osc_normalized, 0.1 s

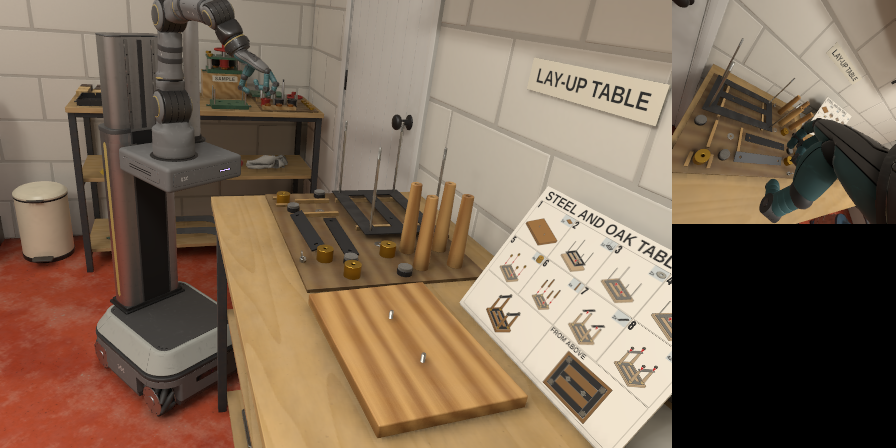R 464 -12 326, 0 0 -100, 92 38 0, 31, tips 13 9 91, 13 69 91, 5 37 63. Base. Camera 1466 -919 571, -56 72 -40, 76 64 9

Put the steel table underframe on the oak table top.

[0.002, 0.001, -0.001, 0.000, 0.000, 0.000, 0.23, 0.000, 0.000, 0.000, 0.000, 0.000, 0.000, 0.000, 0.000, 0.000, 0.041, 0.174, -0.090]
